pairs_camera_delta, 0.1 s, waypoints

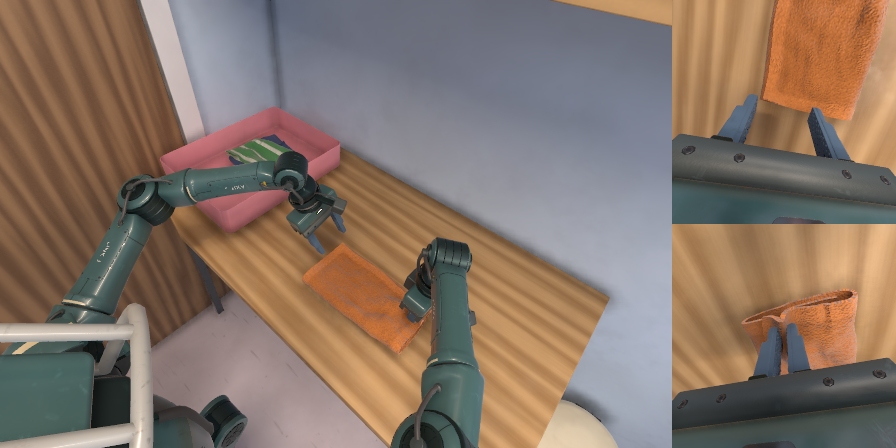R 168 190 758, -9 64 77, -70 51 -50, 9. L -13 32 831, 35 64 69, -68 68 -28, 61. Base. Camera 1475, 2 -69 -72

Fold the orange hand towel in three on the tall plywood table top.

R: position x=+1 y=+3 z=+4 rotation rx=-0.4 ry=-0.5 rz=+0.2 grip=-1 | L: position x=+0 y=+0 z=+0 rotation rx=-0.1 ry=-0.2 rz=-0.1 | base forward=+0 left=+0 turn_left=+0.0
